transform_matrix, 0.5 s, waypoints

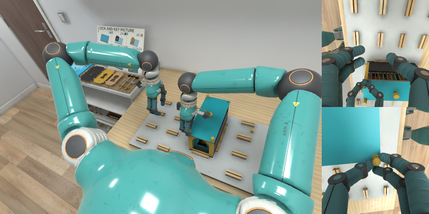R 356 56 164, -9 3 -100, -100 0 9, 1, tips 0 -10 145, 12 13 147, -12 1 144. L 381 197 224, 0 0 -100, 100 1 0, 36, tips 0 28 145, 12 -26 146, -12 -26 147. Base. Camera -70 -161 798, 56 43 -71, 47 -87 -16
right matrix: 0.001 -0.996 -0.089 0.356 -1.000 -0.003 0.027 0.056 -0.027 0.089 -0.996 0.164; gripper: 0.001; thumb: 0.000 -0.010 0.145; index: 0.012 0.013 0.147; middle: -0.012 0.001 0.144
left matrix: -0.006 1.000 0.004 0.381 1.000 0.006 -0.004 0.197 -0.004 0.004 -1.000 0.224; gripper: 0.036; thumb: 0.000 0.028 0.145; index: 0.012 -0.026 0.146; middle: -0.012 -0.026 0.147
base: 0.000 0.000 0.000

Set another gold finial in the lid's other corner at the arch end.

right matrix: 0.001 -0.996 -0.089 0.356 -1.000 -0.003 0.027 0.056 -0.028 0.089 -0.996 0.164; gripper: 0.015; thumb: 0.000 -0.017 0.145; index: 0.012 0.018 0.147; middle: -0.012 0.013 0.146
left matrix: -0.007 1.000 0.005 0.381 1.000 0.007 -0.005 0.197 -0.005 0.005 -1.000 0.224
